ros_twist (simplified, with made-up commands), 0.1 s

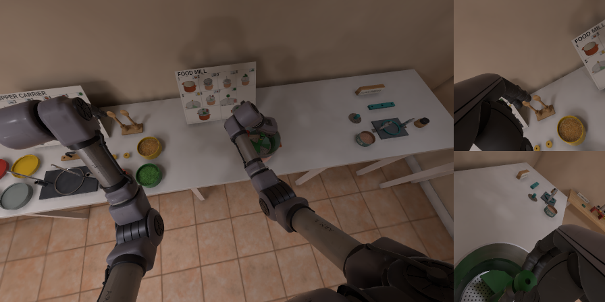R 550 -326 197, 1 1 -100, -15 -99 -1, 25, tips 15 27 124, 22 67 124, 5 66 125, -12 43 55, -28 40 51. L 601 236 462, 0 0 -100, -100 0 0, 96, tips 15 12 123, 26 -105 124, 5 -106 125, -16 -106 122, -40 -102 103. Base. Camera 215 -20 930, 38 -14 -92, -35 -94 0

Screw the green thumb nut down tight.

right_twist: {linear: {x: -0.001, y: -0.009, z: -0.003}, angular: {x: -0.03, y: 0.00, z: -2.04}}
right_gripper: {position: 0.010}
right_thumb: {thumb_x: -0.002, thumb_y: 0.033, thumb_z: -0.001}
right_index: {index_x: -0.010, index_y: -0.017, index_z: -0.002}
right_middle: {middle_x: 0.000, middle_y: -0.013, middle_z: -0.003}
right_ring: {ring_x: 0.000, ring_y: 0.000, ring_z: 0.000}
right_little: {little_x: 0.000, little_y: 0.000, little_z: 0.000}
left_twist: {linear: {x: 0.000, y: 0.000, z: 0.000}, angular: {x: 0.00, y: 0.00, z: 0.00}}
left_gripper: {position: 0.096}
left_thumb: {thumb_x: 0.000, thumb_y: 0.000, thumb_z: 0.000}
left_index: {index_x: 0.000, index_y: 0.000, index_z: 0.000}
left_middle: {middle_x: 0.000, middle_y: 0.000, middle_z: 0.000}
left_ring: {ring_x: 0.000, ring_y: 0.000, ring_z: 0.000}
left_little: {little_x: 0.000, little_y: 0.000, little_z: 0.000}
cmd_vel: {linear: {x: 0.000, y: 0.000}, angular: {z: 0.00}}
